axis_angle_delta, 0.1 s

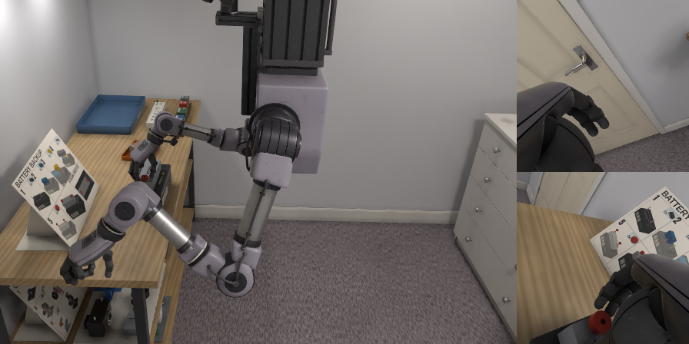R 482 -344 149, 0 -2 -100, 79 62 -1, 34, tips 15 22 124, 23 71 125, 5 71 125, -11 40 66, -27 38 60. L 469 349 281, -1 0 -100, -96 -26 0, 60, tips 15 -9 124, 24 -84 125, 5 -84 125, -11 -40 66, -27 -37 59. Base. Camera 110 1257 1099, -3 -87 -50, -100 1 4

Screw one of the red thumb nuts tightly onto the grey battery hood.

right position: 0.0 0.0 0.1; rotation: 0.02 0.01 1.00 26.9; gripper: 2.6; thumb: 0.0 0.6 0.0; index: 0.0 -0.4 0.0; middle: 0.0 -0.5 0.0; ring: 0.0 0.0 0.0; little: 0.0 0.0 0.0
left position: 0.0 0.0 0.0; gripper: 6.0; thumb: 0.0 0.0 0.0; index: 0.0 0.0 0.0; middle: 0.0 0.0 0.0; ring: 0.0 0.0 0.0; little: 0.0 0.0 0.0
base: 0.0 0.0 0.0
